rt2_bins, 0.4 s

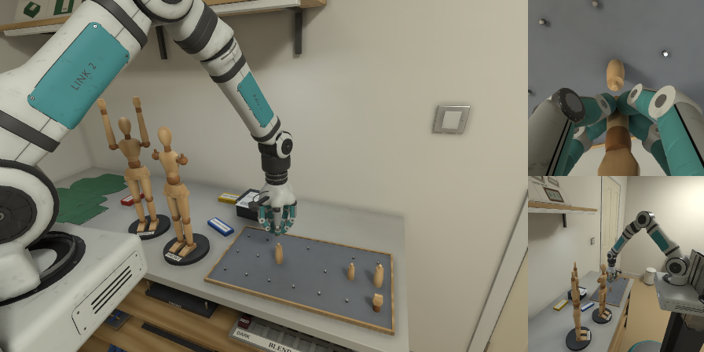R 519 -247 131, -1 0 -100, 98 22 -1, 13, tips 0 -13 147, 14 -5 146, 9 13 147, -8 12 147, -13 -4 147. Camera -141 -408 600, 88 26 -41, 26 -96 -4

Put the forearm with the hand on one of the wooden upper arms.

0 128 127 108 128 128 123 255 128 128 128 128 128 128 128 128 128 128 128 128 128 128 128
